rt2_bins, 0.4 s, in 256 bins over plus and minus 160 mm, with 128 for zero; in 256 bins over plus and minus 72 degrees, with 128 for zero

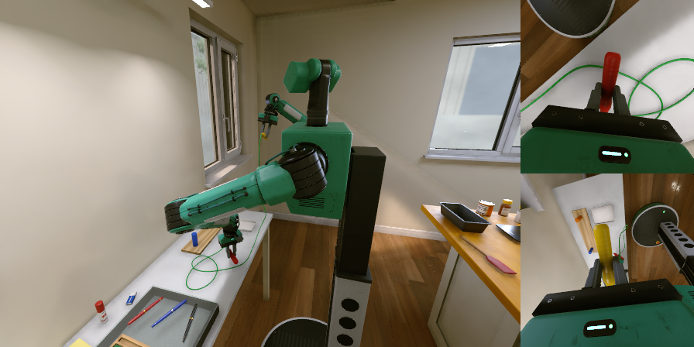R 371 -449 1416, 20 20 -96, -98 1 -20, 21. L 435 -35 868, 1 0 -100, 72 70 0, 22. Base. Camera 20 804 1606, 28 -91 -31, -96 -29 -1

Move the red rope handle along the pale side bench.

0 128 128 128 128 128 128 255 142 175 95 128 128 110 255 128 128 128
